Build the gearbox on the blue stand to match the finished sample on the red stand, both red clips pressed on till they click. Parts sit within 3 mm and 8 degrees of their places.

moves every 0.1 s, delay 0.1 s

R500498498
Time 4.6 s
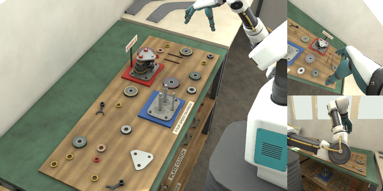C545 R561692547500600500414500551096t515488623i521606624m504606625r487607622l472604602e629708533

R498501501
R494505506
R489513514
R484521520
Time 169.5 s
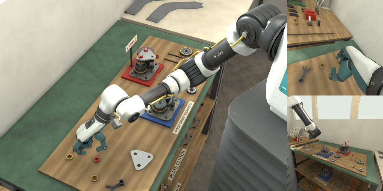C545 R456740421505598480403500475020t517523606i517571607m506543574r490540566l478539560e548694475

R472516515500513500500
R464523519500516500500
R461529521500518501500
R466528519501516501500
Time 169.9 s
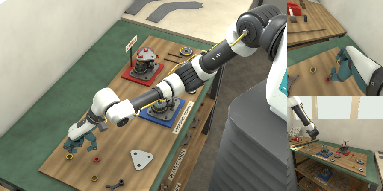C545 R443748428502598479400501494020t517523606i517571607m506543574r490540566l478539560e542695466

R473523515501513501500
R482515510501509501500
R489509506500506501500
hold
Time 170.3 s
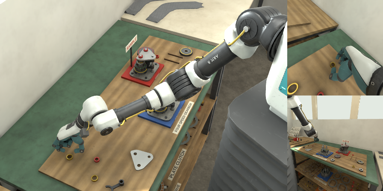C545 R433757434498598479400500510020t517523606i517571607m506543574r490540566l478539560e536693457

R499499501
R501498500
hold
hold
hold
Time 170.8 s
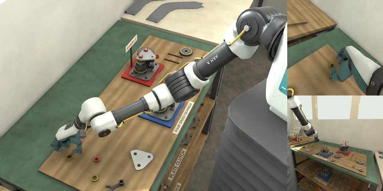C545 R432758434498598479401500511020t517523606i517571607m506543574r490540566l478539560e535693457

hold
R501497499
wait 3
R502503499
R502508499
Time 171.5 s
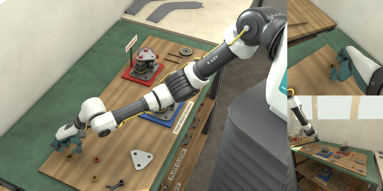C545 R432758434498598479401500511020t517523606i517571607m506543574r490540566l478539560e535693457

R502512499
R501514500
R501513499
R501510499
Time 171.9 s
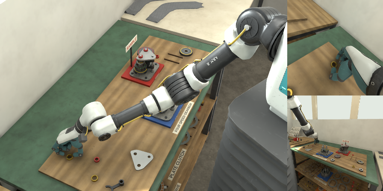C545 R432764434498598479401500511020t517523606i517571607m506543574r490540566l478539560e534693453

R502506500
R501502500
R501499500
hold
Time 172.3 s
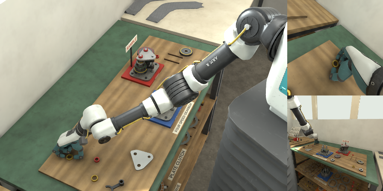C545 R432766434498598479401500511020t517523606i517571607m506543574r490540566l478539560e533693451

hold
Rt500511500i501489500
Rt500502500i500498500
Rt500504499i500496499m500500498r500500498l500500498
Rt501505498i501495497m500500497r500500497l501500497
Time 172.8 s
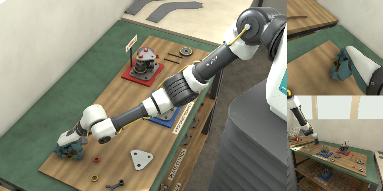C545 R432766434498598479401500511013t517527606i517567608m506543573r490540565l478539559e533693452

Rt501507498i502492497m500500497r500500497
Rt501507498m500500497r500500497l501501497
Rt501508497i501493497m500500497r500500497
Rt500506498i500494498m500500497r500500497l500500498
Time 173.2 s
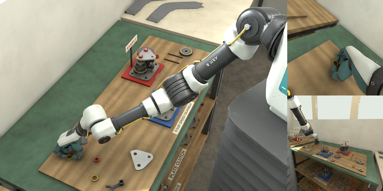C545 R432766434498598479401500511010t518529606i518565607m506543569r490540561l479540555e533693452

Rt500503499i500496499m500500497r500500497l500500498
Rt500502499i500497499m500500497l500500498
Rm500500497r500501498l500501498
Rm500501498
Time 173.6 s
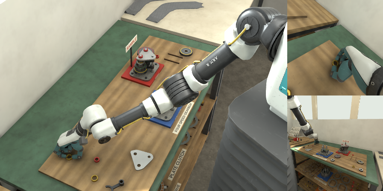C545 R432766434498598479401500511010t517529606i518565607m506544565r490541558l479540553e533693452

Rr500501499l500501499
hold
Rr499502499
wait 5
R501495500
R501491499
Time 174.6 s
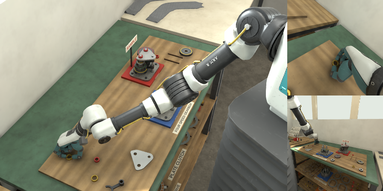C545 R432766434498598479401500511011t518529606i518565607m506544564r490543557l478541552e534693452

R501484500
R502477500
R505470501500496500500
R510466500500490499500
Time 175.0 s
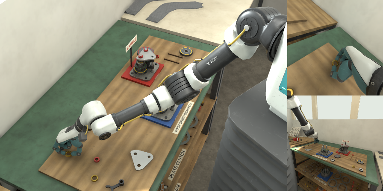C545 R433758434498598479400500510011t518529606i518565607m506544564r490543557l478541552e536694457

R518470501500480499500t500503499i501496499
R527478500500472500500t500504499i501495498m500500499
R531483500500467500500t500505498i501494498l500500499
R532484500500466500500t500506498i501494497r500500499
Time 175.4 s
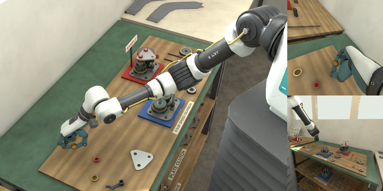C545 R442749435505598481403500475011t517529606i518565607m506544564r490543557l478541552e540690474

R531484500499466499500i501493497m500501499
R531486500499466499500t500507497i501492496l500501500
R531486499499466499500
R531488499500466500500t501509497i502491497
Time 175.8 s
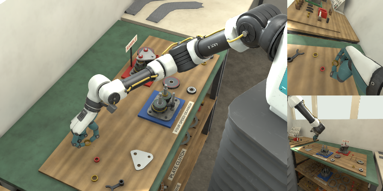C545 R455744435514598485425500434011t517529606i518565607m506545563r490543556l478542551e539682487

R531488499500466500500
R531490500499465499500
R531490499499465499500
R530491499499467499500
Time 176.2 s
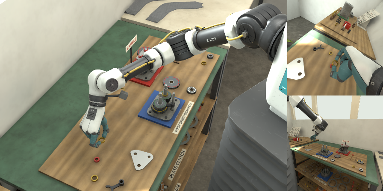C545 R467740435519598493464500407011t517529607i518564608m506545563r490543556l478542551e537676492

R526492499500472500500
R520494500500479500500
R511496500500488499500
Rt501506497i500494497r500501499
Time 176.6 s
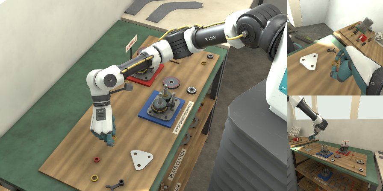C545 R475738435520598499494500400011t517529607i518564608m506545563r490543556l478542551e536675492

Rt501504498i500496498r500501500
R501499499500500500500m500499501
Rr500499501l501499500
Rl501499501
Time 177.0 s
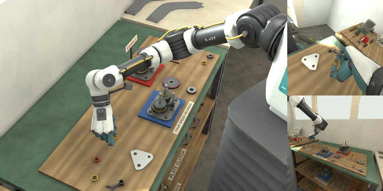C545 R476738435521598499494500400011t518529606i518565608m506544564r490542557l478541551e536675491

hold
hold
B500500493
B500500479
B500500463
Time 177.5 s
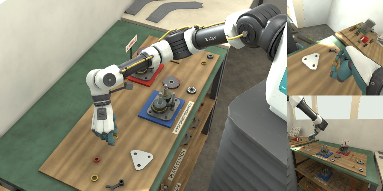C545 R476738438521598499492500400011t518529606i518565608m506544564r490542557l478541552e538675493

R501498500 B500500450
B500500439
B500500431
B500500426
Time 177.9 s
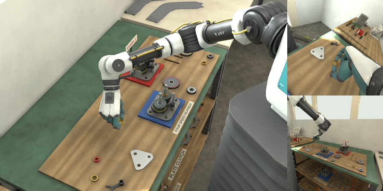C545 R483738460520598495475500403011t518529606i518565608m506544564r490542557l478541552e553675504

B500500424
B500500426
B500500433
B500500442
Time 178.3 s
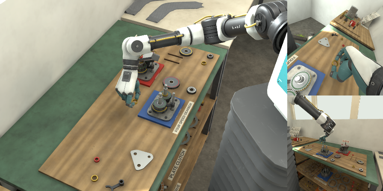C545 R497738486519598491456500410011t518529606i518565608m506544564r490542557l478541552e574675514

B500500453
B500500466
B500500483
hold
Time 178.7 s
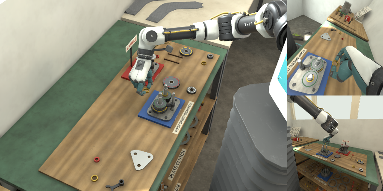C545 R506738497517598489447500415011t518529606i518565608m506544564r490542557l478541552e585675517

hold
B500500500
R503496498500497500500
R507493496500493500500
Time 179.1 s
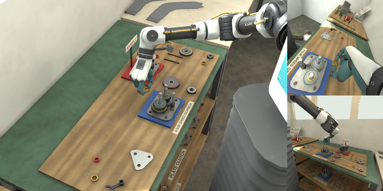C545 R506738497518598489448500415011t518529606i518565608m506544564r490542557l478541552e586675517

R511489494500488500500
R514487491500483500500
R518488489500478500500
R521491488500476500500i501495498
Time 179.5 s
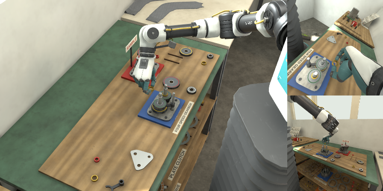C545 R512734494519598494468500405011t518529606i518565608m506544564r490542557l478541552e585674518

R519496489500478499500
R516501490500482499500t500505498i501494497r500501499l500500499
R511503493500487499500t500506498i501493497m500501499
R507502496500492500500l500501499
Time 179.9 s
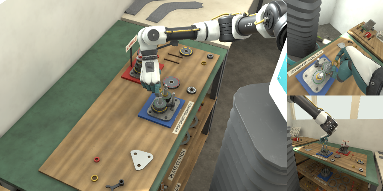C545 R518734491521598499494500400011t518529606i518564608m506545563r490543556l478541551e585677515

R503500498500496500500
hold
hold
hold
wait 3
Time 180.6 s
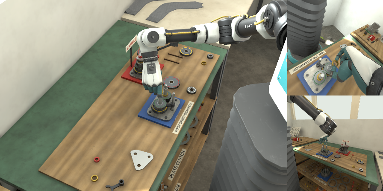C545 R519735490521598500497500400011t517529607i518564608m506545563r490543556l478542551e585678514

R501503498501500501500
R502508498502500501500
R502510498502500501500
R501509499
R500508499
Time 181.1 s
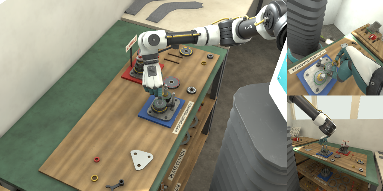C545 R519738490520598502497502400011t517529607i518564608m506545563r490543556l478542551e585680513

R500507499
R500507499
R500509499
R500517499i501494497
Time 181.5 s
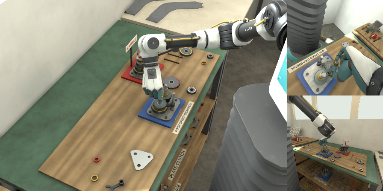C545 R519742490520598502497502400011t517529607i518564608m506545563r490543556l478542551e585682510

R500521499
R501517499t500504498i500496498
R500510499
Rm500499501
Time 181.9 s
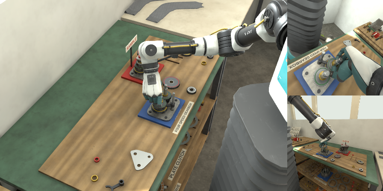C545 R519749490520598501497502400011t517529607i518564608m506545563r490543556l478542551e584686506

Rr500500501l501499501
hold
Rm500500501
hold
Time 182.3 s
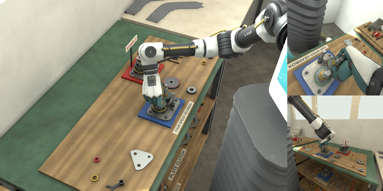C545 R519750490520598502497502400011t517529606i518564608m506544564r490543557l478541552e584687505

Rt500502499i500498499
Rt499500500i500499500m500500499
Rt500498500i500502500
Rt500495501i500504500
Rt499494501i499506500m500499503r500499502l500499502
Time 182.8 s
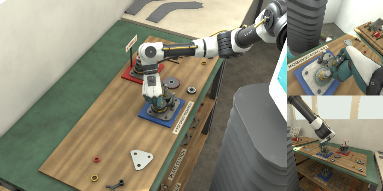C545 R519750490519598502497502400013t517527607i517566608m506545563r490543557l478541552e584687505

R501499499t499495500i499505500m500500506r500498503
Rt500498499m500499507r500499503l500499505
Rt500500499m500500503r500497504
R500495499m500500503r500498504
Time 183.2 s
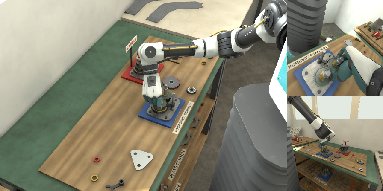C545 R519750490519598502497502400021t517522607i517571608m506543570r490541560l478540556e584687505

R500488500m500500504l500500502
R501477502500499501500m500500504r500500502
R501466503500499503500m500500503r500500502
R501461503500499503500m500500502l501500501
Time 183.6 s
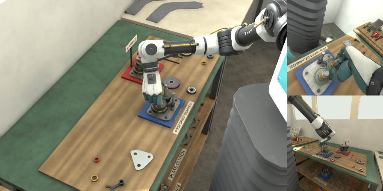C545 R519744491519598502498502400020t517522606i517571608m506543574r490539564l478540558e586682511

R501461503500499503500m500500501r500501501
R501471501499499502500r500501501
R500485500m500500499l500499501
hold
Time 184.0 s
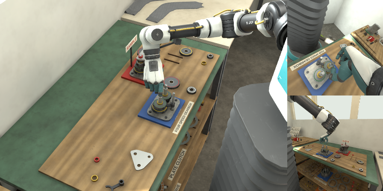C545 R519731492514599502500502400020t517522606i517572608m506543575r490540566l479540559e587671520

R500499499
hold
B500500499
B500500491
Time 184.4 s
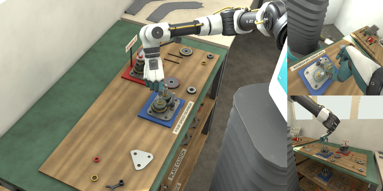C545 R519731492515599501499502400020t517522606i517572608m506543574r490540566l478539560e587671520

B500500476
B500500458
B500500444
B500500434
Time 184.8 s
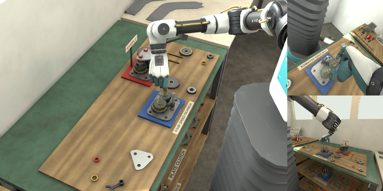C545 R529731501515599500489502401020t517522606i517572608m506543574r490540566l478539560e599671522

B500500431
B500500433
B500500439
B500500450
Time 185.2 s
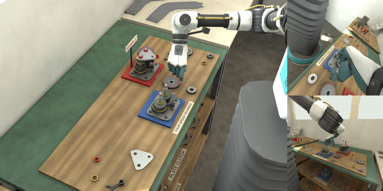C545 R548731515514599497470501405020t517522606i517572608m506543574r490540566l478539560e621671521

B500500466
B500500484
hold
hold
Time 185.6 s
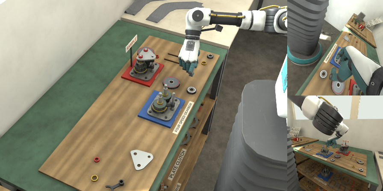C545 R555731519514599496464501407020t517522606i517572608m506543574r490540566l478539560e628671521

R500506501500499501500 B500500500
R501514503501498503500
R503525505501497505500
R504533507502496507500
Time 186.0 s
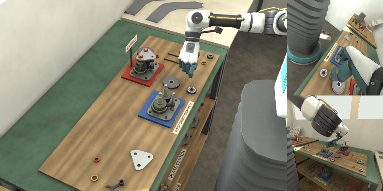C545 R556737520511599497466501406020t517522606i517572608m506543574r490540566l478539560e628674518

R504537508502496507500
R503534507502496507500
R502524505502497505500
R502515503501498503500
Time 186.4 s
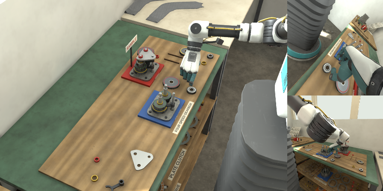C545 R557751523502600499471500404020t517522606i517572608m506543574r490540566l478539560e627681513

R501507501
hold
hold
hold
Rt500500501i500501502m500500501
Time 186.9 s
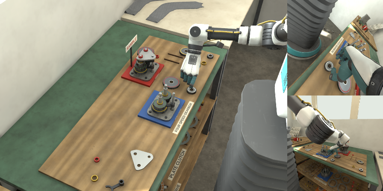C545 R557753524501600500472500404020t517522606i517572608m506543574r490540566l478539560e627682512

Rt501495508i500508510m499501511
Rt502483516i501520516m499509531
Rt499472515i505528513m499537546
Rt500473508i506520506m501559537
Rt498482501i504509501m501545518
